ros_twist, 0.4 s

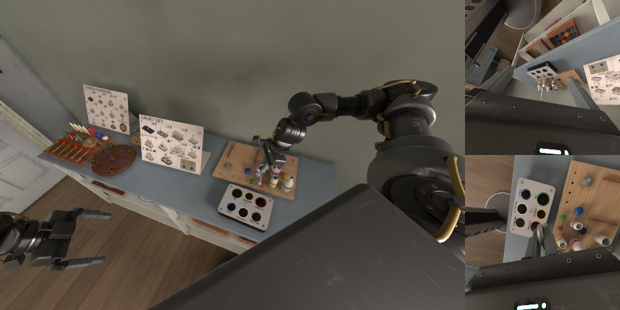R 404 -318 280, 11 27 -96, 93 -36 1, 9. L 389 249 320, -7 -57 -82, 99 -13 0, 110. Base. Camera 119 -35 814, 58 -29 -76, -45 -89 0

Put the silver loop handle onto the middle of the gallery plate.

right_twist: {linear: {x: -0.056, y: 0.147, z: -0.042}, angular: {x: 0.00, y: -0.01, z: 0.39}}
right_gripper: {position: 0.000}
left_twist: {linear: {x: 0.000, y: 0.000, z: 0.000}, angular: {x: 0.00, y: 0.00, z: 0.00}}
left_gripper: {position: 0.110}
cmd_vel: {linear: {x: 0.000, y: 0.000}, angular: {z: 0.000}}
